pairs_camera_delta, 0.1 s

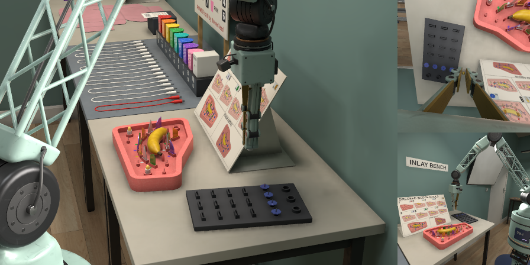R 130 14 1668, 1 91 41, -19 -40 90, 12. Base. Camera 1653, 0 -91 -42

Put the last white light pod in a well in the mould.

position x=-32 y=-19 z=+43 rotation rx=+0.7 ry=-1.3 rz=+0.2 grip=-12 | base forward=+0 left=+0 turn_left=+0.0
